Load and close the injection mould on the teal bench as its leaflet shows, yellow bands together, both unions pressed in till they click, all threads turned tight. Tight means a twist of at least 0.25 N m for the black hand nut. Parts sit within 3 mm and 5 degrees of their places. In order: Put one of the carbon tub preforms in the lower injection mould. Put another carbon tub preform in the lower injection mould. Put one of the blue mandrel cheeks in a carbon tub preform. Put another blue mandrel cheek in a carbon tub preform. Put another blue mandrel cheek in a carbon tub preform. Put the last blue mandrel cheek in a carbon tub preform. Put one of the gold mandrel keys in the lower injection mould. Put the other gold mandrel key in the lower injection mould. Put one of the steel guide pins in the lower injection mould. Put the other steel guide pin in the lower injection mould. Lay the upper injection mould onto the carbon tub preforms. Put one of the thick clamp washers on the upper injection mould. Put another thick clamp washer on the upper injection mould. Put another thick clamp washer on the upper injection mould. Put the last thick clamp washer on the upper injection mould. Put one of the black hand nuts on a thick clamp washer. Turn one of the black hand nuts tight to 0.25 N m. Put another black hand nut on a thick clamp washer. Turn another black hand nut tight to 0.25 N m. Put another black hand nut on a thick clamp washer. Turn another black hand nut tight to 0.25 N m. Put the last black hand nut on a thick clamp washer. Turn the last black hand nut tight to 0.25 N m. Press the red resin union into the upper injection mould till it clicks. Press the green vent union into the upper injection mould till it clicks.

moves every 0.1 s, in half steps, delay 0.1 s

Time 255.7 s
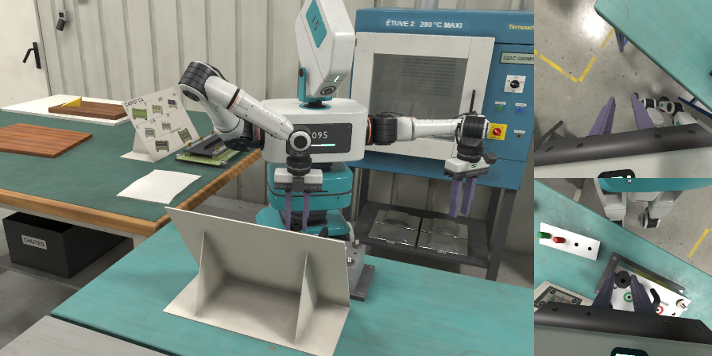C522 R522658545500600500599500483034e456554552 L645654563501600500409500459036e674604630

R500500498500614500500
R500500498500606500500
R500500498500566500500
hold
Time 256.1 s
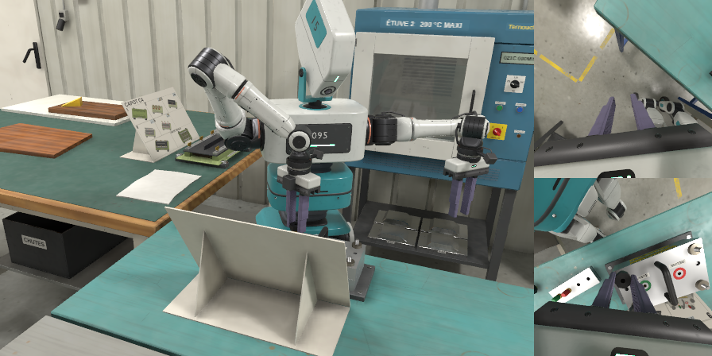C522 R522658545500600500554500416034e462546558 L645654563501600500409500459036e674604630

hold
hold
R500500498500500500512
hold
hold
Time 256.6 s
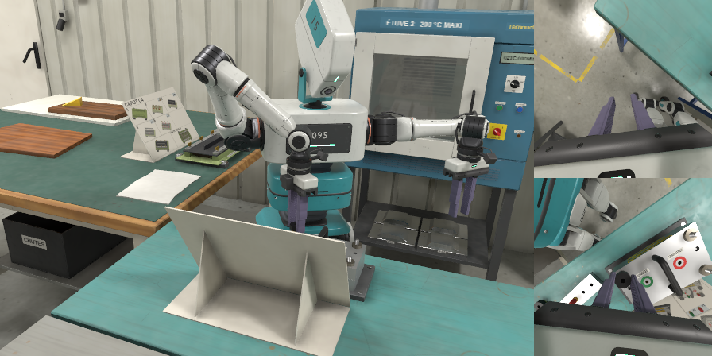C522 R522658545500600500545500410034e463546559 L645654563501600500409500459036e674604630

hold
hold
hold
R500500502500474500500
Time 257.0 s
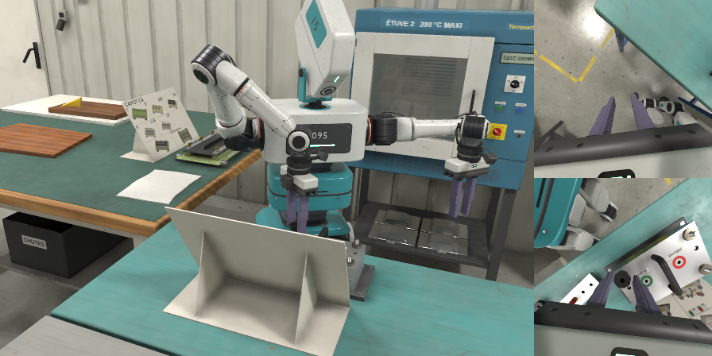C522 R522658545500600500544500410046e463546559 L645654563501600500409500459036e674604630

R500500502500428500500
R500502502500396500500
R500502500500388498500
R500500500500388500500
